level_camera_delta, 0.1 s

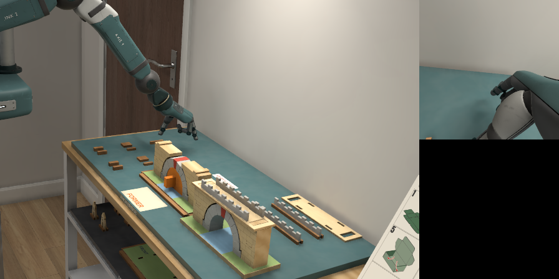R -53 658 1809, -6 93 36, 100 7 -2, 71, tips 15 -12 123, 15 103 124, 6 43 74. Base. Camera 732, 2 35 94, 100 -7 0

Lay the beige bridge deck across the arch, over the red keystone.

R500500500500500500499t500500500i500502500m500500500 B564500500
